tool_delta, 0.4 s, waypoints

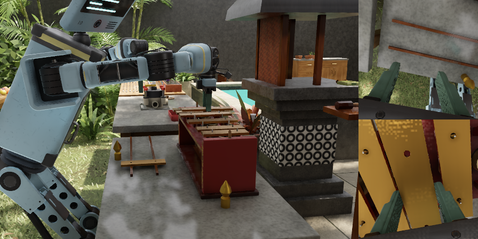R 112 260 1413, -1 100 1, 14 1 -99, 48. L -194 226 1729, 0 100 -1, 14 -1 -99, 54. Base. Camera 506, 0 22 98, 100 1 0

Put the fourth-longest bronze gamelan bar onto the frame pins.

R508500517500501500490 L500500500 B500500500
